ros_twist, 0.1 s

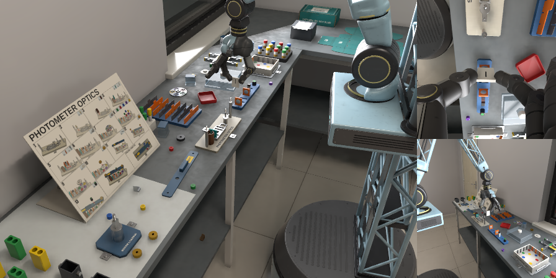R 531 -126 161, 4 -1 -100, 98 -18 4, 24, tips 0 -26 176, 30 103 174, 0 22 178, -30 96 176. Base. Camera 255 1297 888, 22 -79 -58, -97 -25 -1

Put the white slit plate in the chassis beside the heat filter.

twist: {linear: {x: 0.035, y: 0.242, z: 0.008}, angular: {x: 0.00, y: 0.00, z: 0.00}}
gripper: {position: 0.010}
thumb: {thumb_x: 0.000, thumb_y: 0.000, thumb_z: 0.000}
index: {index_x: 0.000, index_y: 0.000, index_z: 0.000}
middle: {middle_x: 0.000, middle_y: 0.000, middle_z: 0.000}
ring: {ring_x: 0.000, ring_y: 0.000, ring_z: 0.000}
cmd_vel: {linear: {x: 0.000, y: 0.000}, angular: {z: 0.00}}
